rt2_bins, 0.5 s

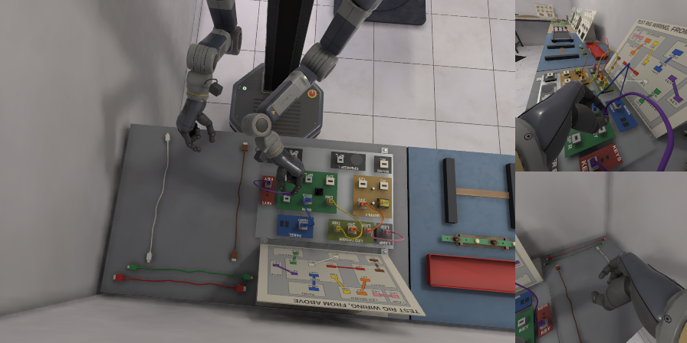R 501 -220 229, 44 39 -81, 67 -74 0, 17, tips 16 25 124, 15 70 125, 6 44 74, -10 40 66, -22 39 59. L 598 38 124, 66 1 -75, -6 -100 -6, 2, tips 15 -35 124, 16 -60 125, 7 -45 63, -10 -43 56, -22 -42 51. Base. Camera 811 -47 1206, -24 -1 -97, -9 100 1

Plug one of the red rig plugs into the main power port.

0 128 128 128 128 128 128 209 128 128 128 128 128 128 128 128 128 128 128 128 128 128 128 127 128 85 126 126 136 255 129 123 126 129 134 125 128 128 128 128 128 128 128 128 128 128 128 128
